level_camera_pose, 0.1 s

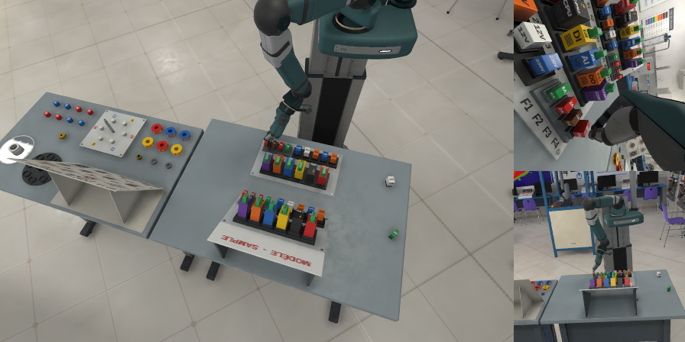R -3 969 742, -50 85 17, -32 1 -95, 0, tips 15 40 125, 17 51 125, 6 43 74. Base. Camera 1044, -4 86 52, 100 5 0
R499742435450585517468501405000t500500500i500500500m500500500 B500500500

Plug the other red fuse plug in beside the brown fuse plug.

R499742436457589517460498409000t500506498i501496499m500500498
